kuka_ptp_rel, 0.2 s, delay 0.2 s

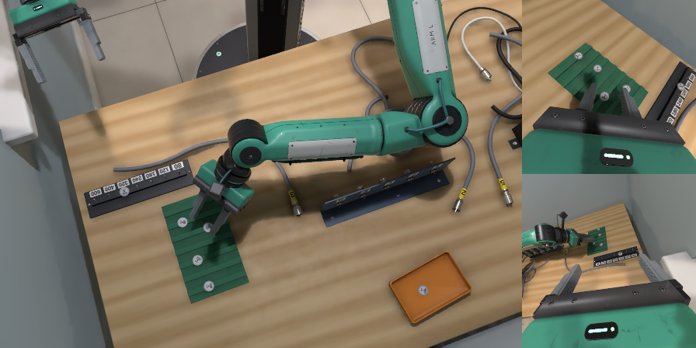R joints 27 103 -27 142 74 -23 -145, 470 -291 247, 70 51 -50, 51 -85 -14, 110. L joints 65 26 -76 102 -146 65 52, 670 -1 60, 63 -32 -71, -44 -90 0, 44. Torso joints 619. Camera 842 155 1037, -29 -6 -96, -21 98 0

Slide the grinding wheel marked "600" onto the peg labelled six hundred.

R: PTP_REL {A1 -0.02, A2 -0.04, A3 0.06, A4 -0.02, A5 0.04, A6 -0.06, A7 -0.03}
L: PTP_REL {A1 -0.31, A2 0.18, A3 -1.15, A4 -0.96, A5 -0.59, A6 -1.61, A7 0.32}
L: GRIP(30.2)
